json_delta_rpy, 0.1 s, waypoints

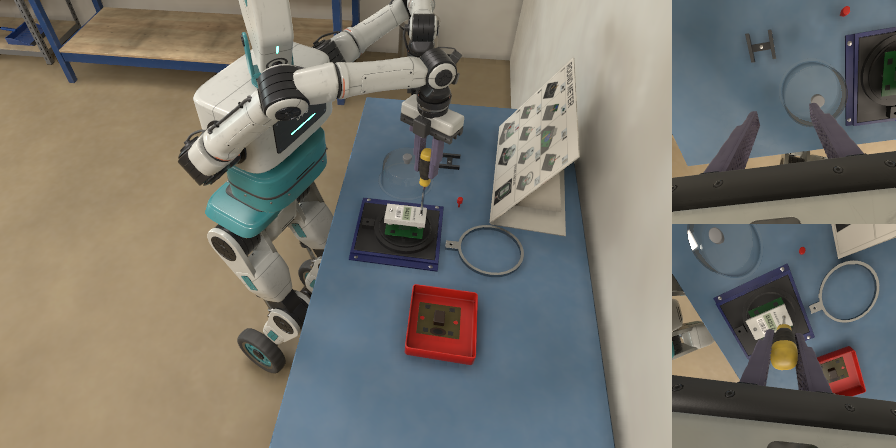R 465 45 237, 0 0 -100, 99 -15 0, 29. L 321 270 180, 0 0 -100, 38 -92 0, 73. Base. Camera 829 -788 1057, -40 53 -75, 82 56 -5

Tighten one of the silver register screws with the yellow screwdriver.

{"right": {"position": {"x": 0.0, "y": 0.0, "z": 4.0}, "rotation": {"roll": 0.0, "pitch": 0.0, "yaw": 31.3}, "grip": 0.00}, "left": {"position": {"x": -0.8, "y": -0.5, "z": -0.3}, "rotation": {"roll": -0.1, "pitch": 0.4, "yaw": 0.6}}}
